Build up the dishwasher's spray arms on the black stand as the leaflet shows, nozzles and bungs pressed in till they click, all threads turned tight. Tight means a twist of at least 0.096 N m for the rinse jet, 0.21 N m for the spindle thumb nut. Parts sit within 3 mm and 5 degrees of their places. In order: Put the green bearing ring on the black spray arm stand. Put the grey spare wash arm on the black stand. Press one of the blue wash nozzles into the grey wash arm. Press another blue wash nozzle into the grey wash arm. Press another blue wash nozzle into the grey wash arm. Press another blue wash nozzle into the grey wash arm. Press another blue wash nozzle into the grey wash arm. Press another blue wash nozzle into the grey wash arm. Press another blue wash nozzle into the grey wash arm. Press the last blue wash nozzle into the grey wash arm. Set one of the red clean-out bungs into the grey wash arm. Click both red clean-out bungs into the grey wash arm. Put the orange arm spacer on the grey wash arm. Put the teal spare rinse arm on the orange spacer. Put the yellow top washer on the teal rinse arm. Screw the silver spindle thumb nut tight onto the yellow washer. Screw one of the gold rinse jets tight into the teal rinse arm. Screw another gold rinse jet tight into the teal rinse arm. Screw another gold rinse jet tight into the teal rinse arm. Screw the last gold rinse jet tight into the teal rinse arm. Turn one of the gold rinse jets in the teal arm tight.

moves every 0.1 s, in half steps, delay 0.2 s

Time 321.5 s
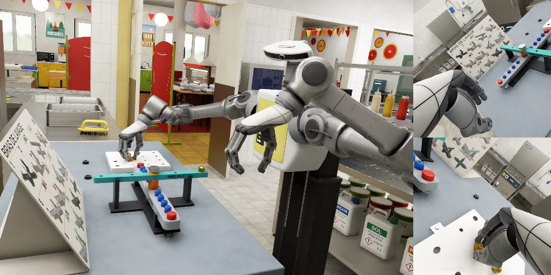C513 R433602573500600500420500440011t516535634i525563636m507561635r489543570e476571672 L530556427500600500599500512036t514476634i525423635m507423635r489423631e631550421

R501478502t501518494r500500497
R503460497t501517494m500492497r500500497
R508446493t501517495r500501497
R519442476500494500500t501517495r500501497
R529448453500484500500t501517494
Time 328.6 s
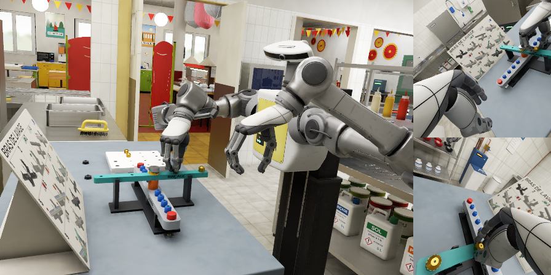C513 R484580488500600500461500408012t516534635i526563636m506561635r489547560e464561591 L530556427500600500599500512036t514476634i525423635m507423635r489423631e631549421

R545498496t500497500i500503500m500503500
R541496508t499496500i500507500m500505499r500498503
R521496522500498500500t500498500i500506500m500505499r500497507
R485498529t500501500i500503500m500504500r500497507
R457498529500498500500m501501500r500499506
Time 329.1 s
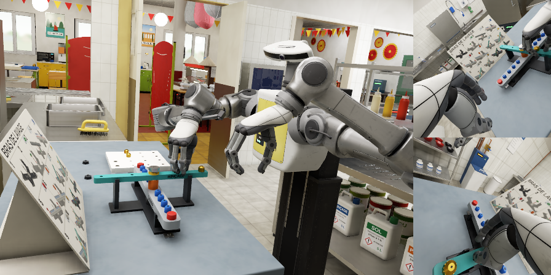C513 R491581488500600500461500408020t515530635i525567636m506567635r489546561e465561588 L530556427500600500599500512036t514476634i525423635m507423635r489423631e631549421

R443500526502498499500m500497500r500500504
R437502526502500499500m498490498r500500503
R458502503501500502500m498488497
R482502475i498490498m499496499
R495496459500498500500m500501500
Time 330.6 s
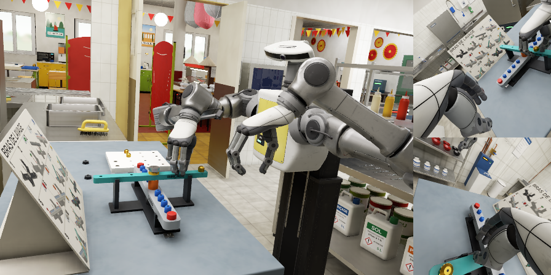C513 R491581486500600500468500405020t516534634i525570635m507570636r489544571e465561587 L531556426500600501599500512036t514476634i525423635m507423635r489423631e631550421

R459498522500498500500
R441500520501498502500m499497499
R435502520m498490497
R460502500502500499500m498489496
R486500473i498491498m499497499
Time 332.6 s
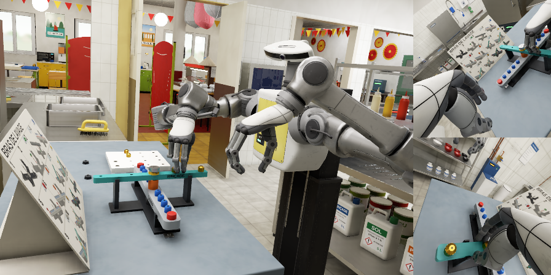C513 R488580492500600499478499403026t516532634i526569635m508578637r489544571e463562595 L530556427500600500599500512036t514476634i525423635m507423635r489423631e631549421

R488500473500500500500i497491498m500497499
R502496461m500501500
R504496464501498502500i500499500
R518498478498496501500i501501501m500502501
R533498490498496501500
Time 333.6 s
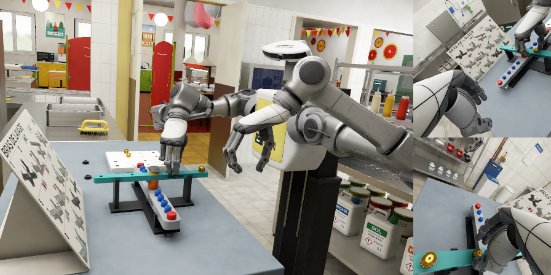C513 R486581485500600500481500402032t514522635i526570636m506570636r489544571e465560588 L529556428501600500599500512036t514476634i525423635m507423635r489423631e630550421

R500498540501498497500t500499500
R478498527502498499500t500497500
R458498514500496500500
R440500512m499496499
R435502516m498490497
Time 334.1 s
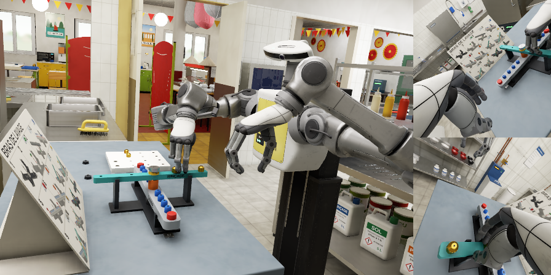C513 R490580492500600500484500401023t516533634i526570636m508573636r489544571e463562594 L530556427500600500599500512036t514476634i525423635m507423635r489423631e631549421

R456500514m499490497
R483500511500500500500i497490498m500498499
Ri498493498m500501500
Ri499498499
Ri500501500
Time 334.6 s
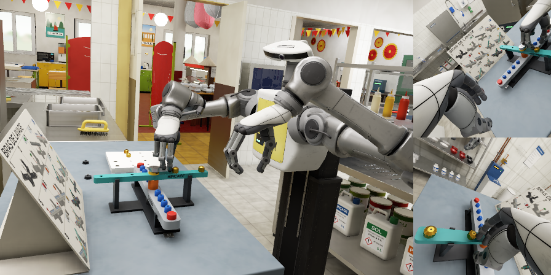C513 R478581494501600500485500401021t515532634i526570636m506568635r489544571e461562600 L529556427501600500599499512036t514476634i525423635m507423635r489423631e630549421

hold
R501500502
Ri501502501
hold
R503498501
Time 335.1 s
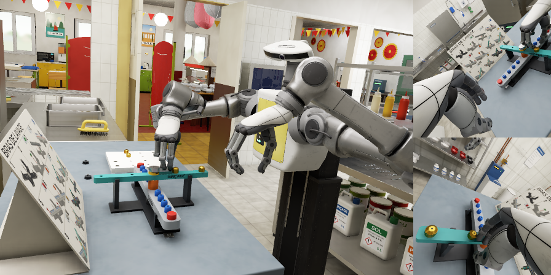C513 R479581494500600500485500401021t515532634i525569635m507569635r489544571e462562600 L530556427500600500599500512036t514476634i525423635m507423635r489423631e631549421

hold
Ri500499499
R504498492
R508498471500498500500
R508498459
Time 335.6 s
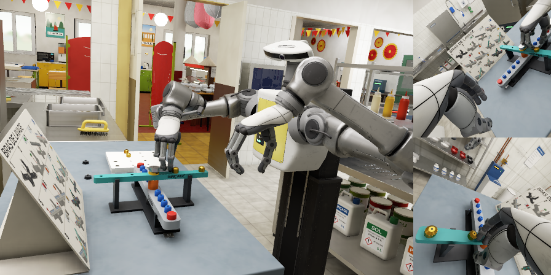C513 R479581493500600500485500401022t515532634i526570636m507569635r489544571e462562599 L530556427500600500599500512036t514476634i525423635m507423635r489423631e631549421

R500498461501498502500
R507498474
R525498488498498501500
R540496498
R553498499499496498500
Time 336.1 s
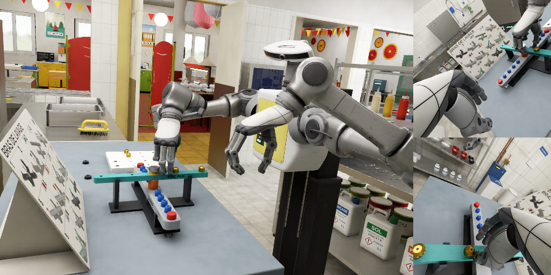C513 R480581484500600501487501401022t515531634i526569635m507569635r489544571e464560591 L530556427500600500599500512036t514476634i525423635m507423635r489423631e631549421

R559498508499496498500t501507499
R542496527t503515498
R516498541500498500500t502511498
R500502540t500502500
R486500531499498498500t500498500
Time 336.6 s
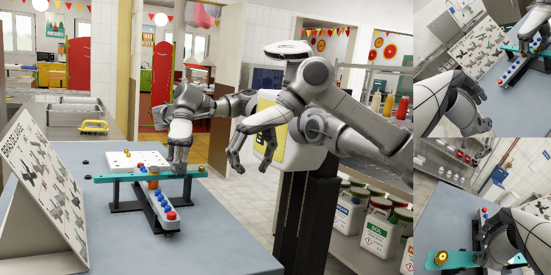C513 R490580486499600500490500401022t515531634i526569635m507569635r489544571e464561590 L531556427500600500599500512036t514476634i525423635m507423635r489423631e631550421

R472498517
R457498510502498499500t500498500
R441500509m498493498
R457500499500500500500m499490498
R481500479501500502500i497494499
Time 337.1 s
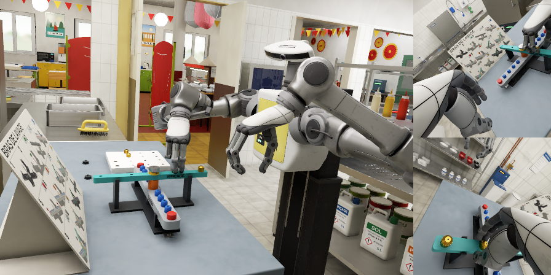C513 R485581492500600500493500400025t516532634i526569635m508577637r489544571e462562597 L530556427500600500599500512036t514476634i525423635m507423635r489423631e631549421

R504498466500498500500i498493499m501500500
R507496463i499498500m500502500
R514498474499498503500
R524498489499496503500i500501500
R534498500
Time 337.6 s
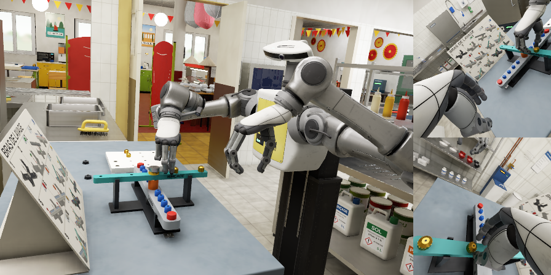C513 R480581486501600501494501400021t515531634i525569635m507569635r489544571e463560592 L530556427500600500599500512036t514476634i525423635m507423635r489423631e630549421

R545498500499498498500t501505499
R549498511499498498500t501508499
R538496528498498501500t503515498
R515498539t502512498
R500500540499498498500t500502500
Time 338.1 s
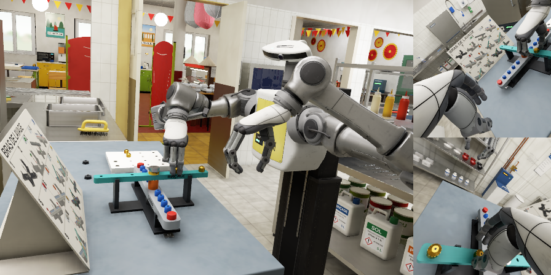C513 R487581485500600501497501400029t514525635i525570635m507570635r489544571e464560590 L530556427500600500599500512036t514476634i525423635m507423635r489423631e631550421

R488500530t500497501
R471498515502498499500
R455498506502498499500
R442500505500498500500m499492498
R457500495m499490497
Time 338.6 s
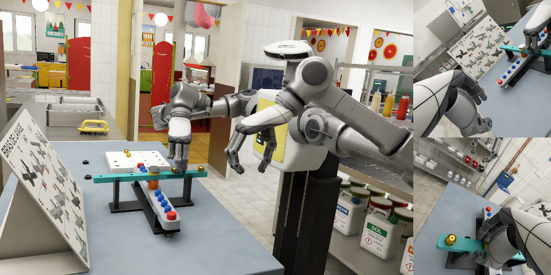C513 R488581492500600500500500400024t516532634i525570635m508576637r489544571e462562596 L530556427500600500599500512036t514476634i525423635m507423635r489423631e631549421

R485500478501500502500i498493499m500496499
R508498465501498502500i499493499m500500501
R510496464i500498500m500502501
R514498475498498501500
R525498493i500501500
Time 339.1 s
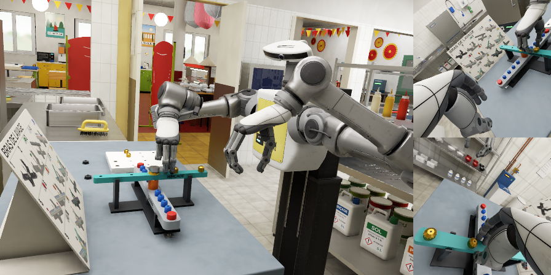C513 R480581488500600500502500400021t515532634i525569635m507568635r489544571e463560594 L529556427501600500599499512036t514476634i525423635m507423635r489423631e630549421

R535498502500498500500
R546500502499496498500t501505499
R552498514499496498500t501506499
R551498534t502510498
R522496541500500500500t502514498
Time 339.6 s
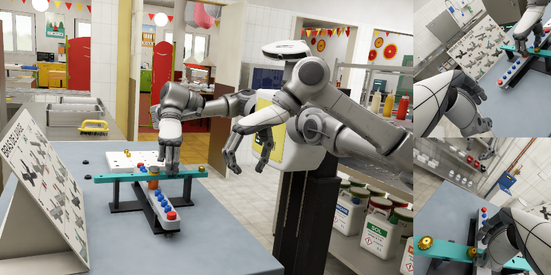C513 R482581484499600500504500400029t514524635i525569635m507570635r489544571e464560590 L528556427501600500599499512036t514476634i525423635m507423635r489423631e630550421

R500502539t501503499
R481502529499498498500t500498500
R466500513t499497501
R454498502500498500500
R442498500m498492498
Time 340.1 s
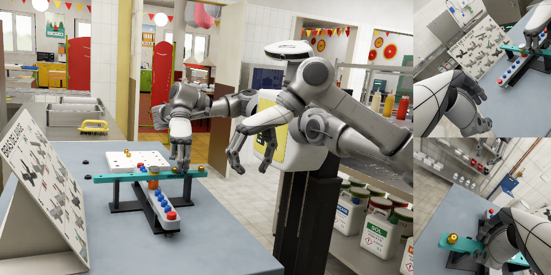C513 R489581492500600500507500400021t516534633i525569635m507572636r489544571e462562597 L530556427501600500599499512036t514476634i525423635m507423635r489423631e631549421

R461498493500498500500m499490497
R487500477i498493499m500497499
R511498466501498502500i499493499m500501500
R514496465501498502500i500498500
R517496477i500501500
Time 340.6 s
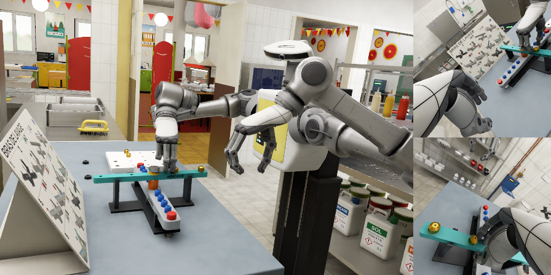C513 R479581489501600500509500400021t515532635i526571636m507568635r489544571e462561596 L529556427501600500599499512036t514476634i525423635m507423635r489423631e630549421

R525498493498498501500i500501500
R534498504498496501500
R546498508t501505499
R542500516
R519500529t502509498
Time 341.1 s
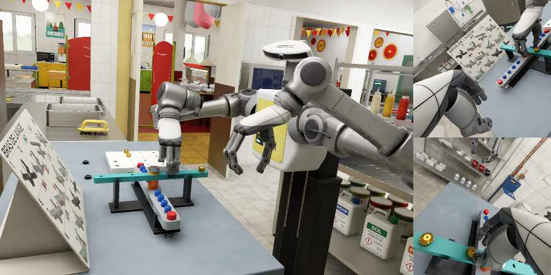C513 R482581484499600500511500401025t515528635i526569635m507569635r489544571e464559591 L529556427501600500599499512036t514476634i525423635m507423635r489423631e630549421

R488498526t503514497
R483502513t502509498
R489502506
hold
hold
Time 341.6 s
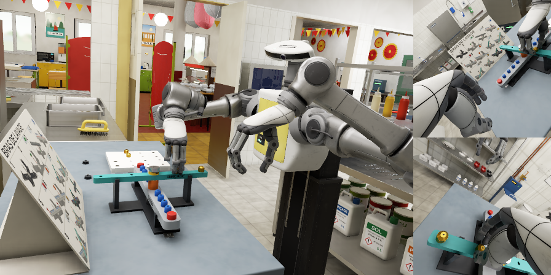C513 R485581488500600500512500401020t516533633i526569635m507569635r489544571e463561594 L530556427500600500599500512036t514476634i525423635m507423635r489423631e631549421

R503496501t500498500i500496500m500497500
R500498500t499496501i500495500m500496500
Ri500495500m500496500
Ri500495500m500496500
Ri500495500m500496500
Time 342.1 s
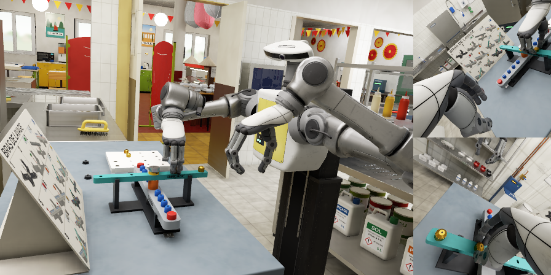C513 R484581488500600500512500401018t516532634i526566636m507567635r489544571e463561594 L530556427500600500599500512036t514476634i525423635m507423635r489423631e631549421

Ri500494500m500495500
Ri500500499m500495500
Ri500501499m500498500
R500498504t501513497i498493498m500496498r500500499
R500498504500502500500t502522493i498488496m499492495r500500497
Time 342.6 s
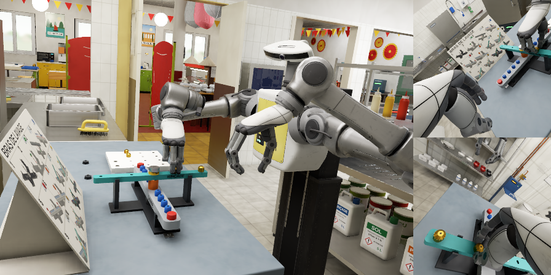C513 R484581488500600500512500401014t515530634i526561636m507561636r489544571e463561594 L530556427500600500599500512036t514476634i525423635m507423635r489423631e631549421

R501498504500514500500t502519494
R501498504500526500500t502521493i497487495m500491495r500500497
R503498503500532500500t502520493m500492496r500500497
R503498503500534500500t501520493r500500497
R501498502500534500500t502522493i497487495m499491496r500501497
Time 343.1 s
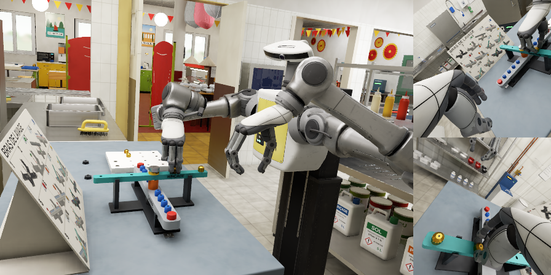C513 R484581488500600500501500400010t516534634i526560635m506559634r489544568e463561594 L530556427500600500599500512036t514476634i525423635m507423635r489423631e631549421

R501498502500534500500t502525491i496486494m500489495r500501497
R501498504501536502500t502528489i496484493m500488494r500501497e503496486
R501498504501536502500t502529489r500501497
R503498503500534500500t502528489
R501498504500534500500t502528489m498486493r500501499
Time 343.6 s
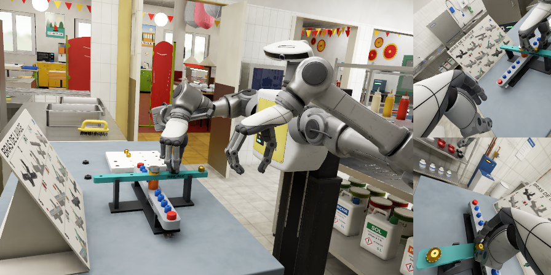C513 R484581488500600500469500405009t516534634i527559635m507560635r489545563e464562592 L530556427500600500599500512036t514476634i525423635m507423635r489423631e631549421

R501498502500534500500t503528489
R501498502500532500500t503528489m498485492
R501498504501522502500t503528489
Rt503528489r500501500
Rt502528489
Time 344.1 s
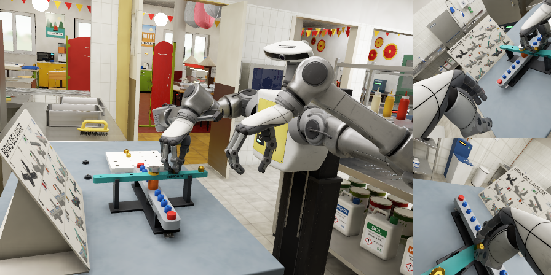C513 R484581488500600499441500419008t516535634i527557635m506561635r489546560e466562587 L530556427500600500599500512036t514476634i525423635m507423635r489423631e631549421

Rt502527489
Rt502521492i496490496m500488494
Rt500507498i498497499m500496498
Rt500499500i500501500m499500500
Rm499500500
Rm500501500
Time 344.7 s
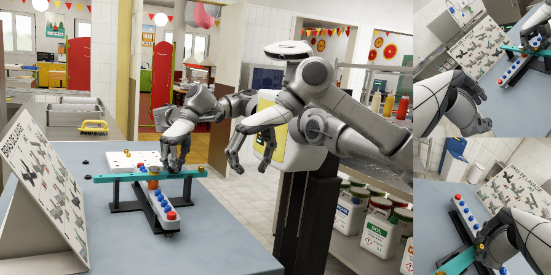C513 R484581488499600500439499421009t516535634i527557635m506562635r489547560e466562586 L530556427500600500599500512036t514476634i525423635m507423635r489423631e631549421

Rt500500499i500500499
R501496502t500498500i500503500m500503500
R501480502t499494500i501509500m500508500r500498503
R500462506t498491500i500516500m501510500r500497506
R495452515500502500500t499495500i499512500m501507500r500497507
R487454528t500499501i498505501r500499506
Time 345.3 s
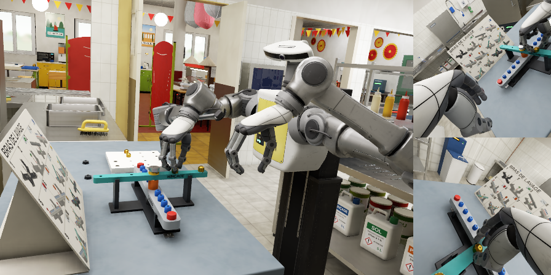C513 R484579488500600500438500421022t515529634i528565635m506569635r489545562e466561585 L530556427500600500599500512036t514476634i525423635m507423635r489423631e631549421

R474470550500502500500t500502501i498500501r500500504
R460490571500504500500t500503500r500500503e478500566
R451500585499508498500
R449506592501508497500
R448508594502506499500
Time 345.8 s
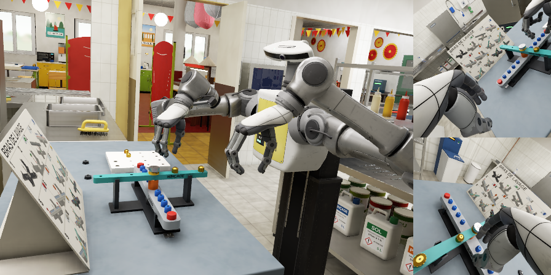C513 R477571501499600499436499423030t515527634i526573636m507574636r489543571e462557594 L530556427500600500599500512036t514476634i525423635m507423635r489423631e630549421

R448510594503506501500
R448510594502508499500
R448512594502508499500
R448514594500508500500
R448516594500508500500
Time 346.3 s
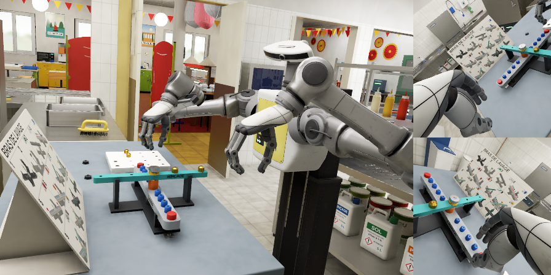C513 R462574526500600500430500428029t515528634i526573636m507574636r489543571e459561620 L530556427500600500599500512036t514476634i525423635m507423635r489423631e631550421

R448518594502508499500
R447520593502506499500
R447520593501506502500
R449520592501508502500
R449520592500508500500
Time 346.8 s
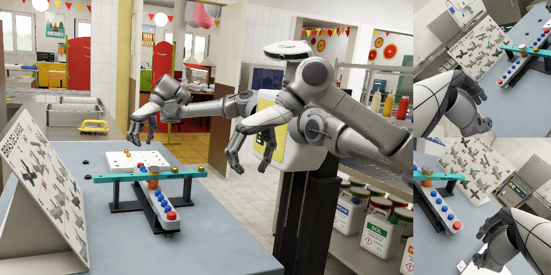C513 R447579552500600500426500433029t515528634i526573636m507574636r489543571e464565648 L530556427500600500599500512036t514476634i525423635m507423635r489423631e631550421

R447522593500508500500e539494581
R449524592500508500500e542492576
R452528589500506500500
R462536570500504500500
R475544548501504502500
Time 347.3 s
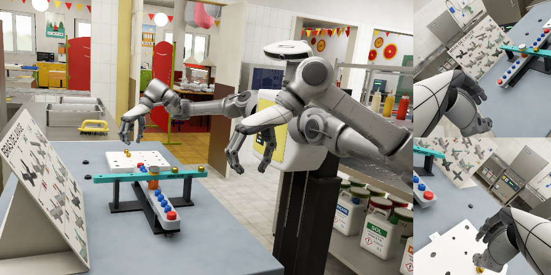C513 R433586576500600500421500438029t515528634i526573636m507574636r489543571e474564672 L530556427500600500599500512036t514476634i525423635m507423635r489423631e631550421

R488552524
R495556510
R501544504500500500500
R503528501
R503514501
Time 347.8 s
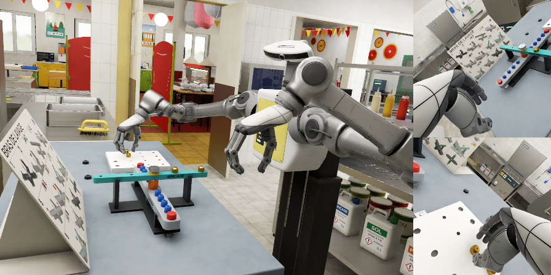C513 R427599585500600500420500440029t515528634i526573636m507574636r489543571e482569680 L530556427500600500599500512036t514476634i525423635m507423635r489423631e631550421

hold
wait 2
Rt500503500i500495500m500496500
Rt501504500i500494500m500495500
Rt501504500i500493500m500495500
Rt501504500i500493499m500494499
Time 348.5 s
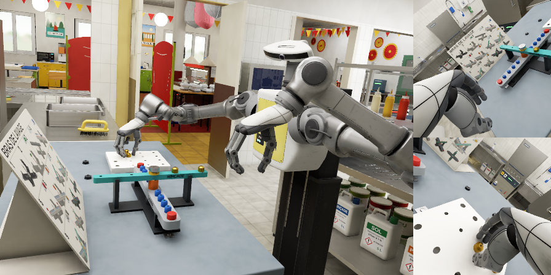C513 R428602585500600500420500440028t515529634i526572636m507573636r489543571e483571681 L530556427500600500599500512036t514476634i525423635m507423635r489423631e631550421

Ri500493500m500495500
Rt501503500i500494500m500495500
Rt500499500i499500500m500495500
Ri499501499m500495500
Rm500498500
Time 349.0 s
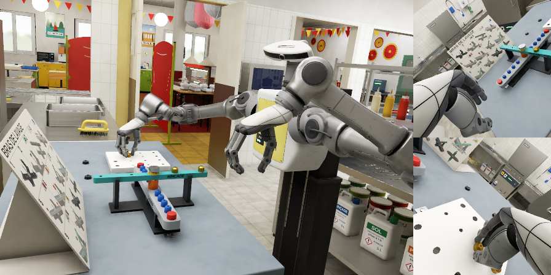C513 R428602585500600500420500440014t516533634i526563636m507564635r489543571e483571681 L530556427500600500599500512036t514476634i525423635m507423635r489423631e631550421

Rt501508499i500494499m500499499
Rt501512497i499491498m500497497r500500497
Rt501510498i499493499m500497498
R501492502t501511497i498493498m500496498r500500497
R500478500t501512496i498492497m500495498r500500497
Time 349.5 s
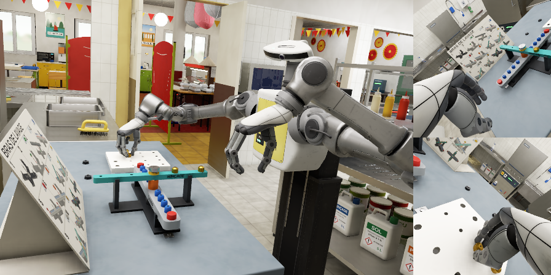C513 R428602585500600500420500440012t516534634i526562636m507562635r489543570e483571681 L530556427500600500599500512036t514476634i525423635m507423635r489423631e631550421

R503462497t501512496r500500497
R505448492t501512496r500500497
R509444473500496500500t501513496r500501497
R514450448500492500500t501513496r500501497
R519460425500486500500t501514496i498492497r500501497
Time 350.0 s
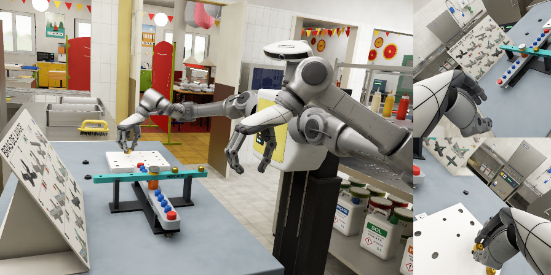C513 R428595584500600500420500440011t516534634i526561636m507561635r489544565e481568680 L530556427500600500599500512036t514476634i525423635m507423635r489423631e631550421

R524464410500482500500t501514496i498491497r500501498
R526464405500482500500t501514496
R526466405500482500500t501514496r500502499
R526468405500480500500t501515496
R526470405498480501500t501515496m499495498
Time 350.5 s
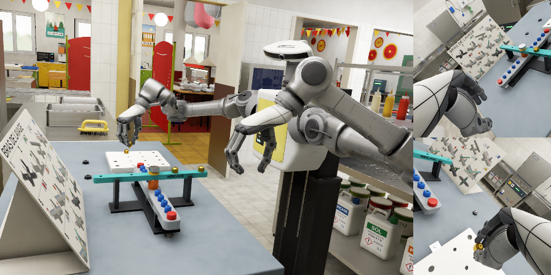C513 R433584563500600500429500430011t516534634i526561636m507561635r489545561e469565662 L530556427501600500599499512036t514476634i525423635m507423635r489423631e631549421

R525472403498480501500t501516495i498490496m499494497
R525474403498482501500t501517495i498489496
R525478403498482501500t501516495
R526478405498480501500t501517495
R525478403498480501500t501516495
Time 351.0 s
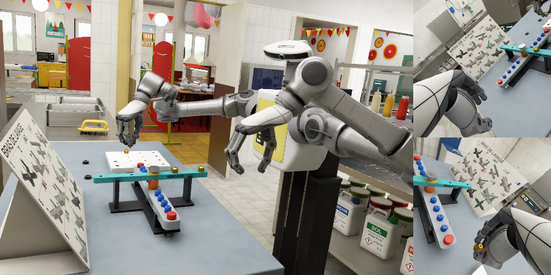C513 R440576536500600501443501418010t516535634i526561636m506561635r489547560e461562637 L530556427501600500599499512036t514476634i525423635m507423635r489423631e631549421

R525480403498482501500t501516495
R527484402498480501500t501516495
R525486403498480501500t501516495i497489496m500495498
R525488403496480501500t501516495
R525488403496482501500t501516495
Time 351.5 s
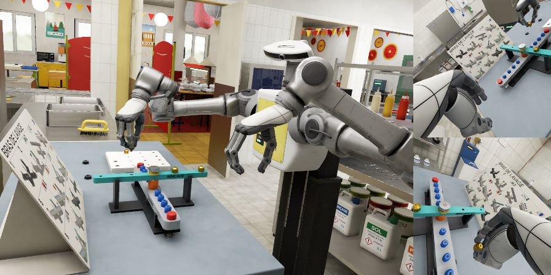C513 R447571508500600501460501409010t516535634i526561636m506561634r489547560e459557612 L530556427500600500599500512036t514476634i525423635m507423635r489423631e631549421

R524494410498482501500t501516495
R522500421498484501500t501516495
R515512443496490501500t501516495
R509530467t501516495
R503538486t501516495i498488495
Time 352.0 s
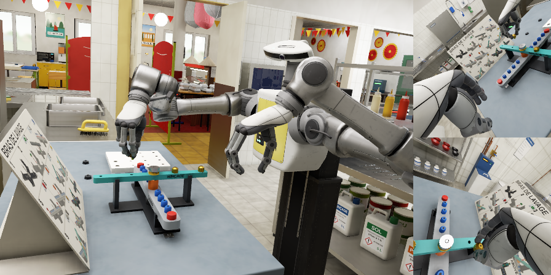C513 R453570481500600502476502403010t516535634i526562636m506561635r489547560e463551588 L530556427500600500599500512036t514476634i525423635m507423635r489423631e631549421

R499532498t501516495
R501518502t501516495
Rt501516495
Rt501514496i497490497m500496499
Rt500511497i498491497m500497499
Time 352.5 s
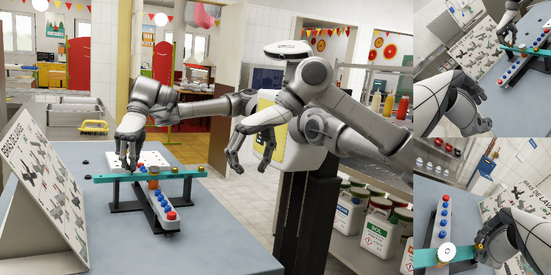C513 R454578476500600500478500402010t516535634i526561636m506561635r489547560e465556584 L530556427500600500599500512036t514476634i525423635m507423635r489423631e631549421

R501498504t500511497
Rt500511497
R501498504t500511497
R502498506t501512497
Rt501512497
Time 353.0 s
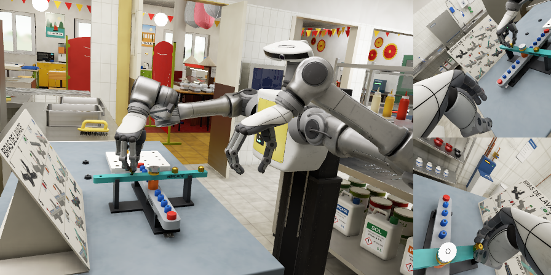C513 R454578476500600500478500402011t516534634i527561636m506561635r489547560e465556585 L530556427500600500599500512036t514476634i525423635m507423635r489423631e631549421

Rt501512497m500497499
Rt501512497
Rt501512497
Rt501512497
R499500503t501512496
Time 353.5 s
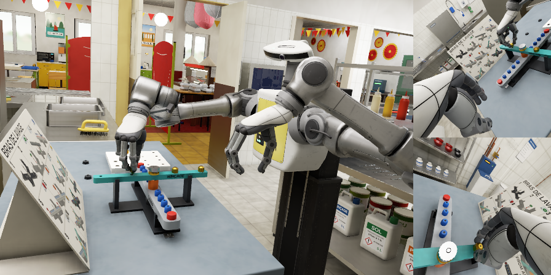C513 R454578477500600500478500402011t516534634i527561636m507561635r489547560e465556585 L530556427500600500599500512036t514476634i525423635m507423635r489423631e631549421

R496502501t501512496i497490496
R499506503t501512496
R501508502t501512497
R501508504
R501506504500502500500
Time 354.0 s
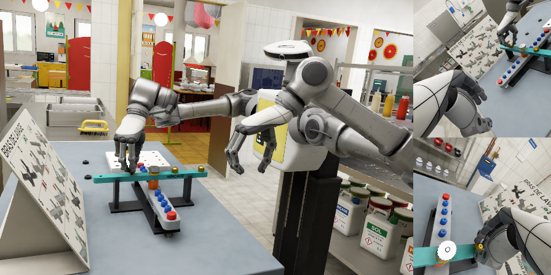C513 R454579476500600500478500402011t516534634i526561636m507561635r489547560e465557585 L530556427500600500599500512036t514476634i525423635m507423635r489423631e631549421

R501502504500514500500e500498496
R501502504500528500500t501514496
R501502504500534500500t501516495i497489496m500496498
R501502504500534500500t502517495m500495498
R501502504500534500500t502517495
